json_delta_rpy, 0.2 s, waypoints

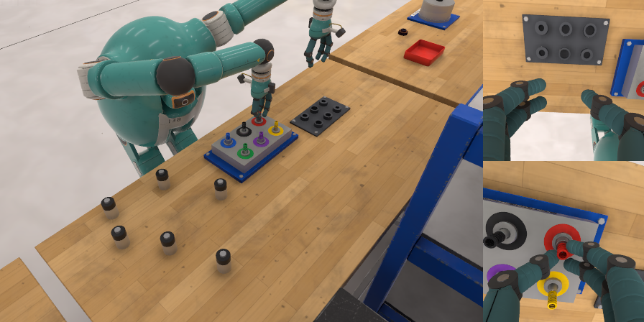R 377 147 947, -4 5 -100, -29 95 6, 5, tips 0 -13 145, 12 11 147, -12 7 146. L 419 374 1071, -1 0 -100, 3 -100 0, 40, tips 0 29 145, 12 -28 147, -12 -27 146. Base. Camera 1052 -603 1700, -52 50 -70, 71 71 -2

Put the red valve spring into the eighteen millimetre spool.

{"right": {"position": {"x": 0.0, "y": 0.1, "z": -0.3}, "rotation": {"roll": -0.3, "pitch": 0.0, "yaw": 0.0}, "grip": 0.00, "thumb": {"thumb_x": 0.0, "thumb_y": 5.0, "thumb_z": -2.0}, "index": {"index_x": 0.0, "index_y": -5.0, "index_z": -2.0}, "middle": {"middle_x": 0.0, "middle_y": -1.0, "middle_z": -1.0}}, "left": {"position": {"x": -0.1, "y": 0.3, "z": 0.1}, "thumb": {"thumb_x": 0.0, "thumb_y": -0.3, "thumb_z": -0.4}, "index": {"index_x": 0.0, "index_y": 0.6, "index_z": 0.6}, "middle": {"middle_x": 0.0, "middle_y": -0.3, "middle_z": 0.1}}, "base": {"forward": -0.4, "left": 0.5, "turn_left": 0.0}}
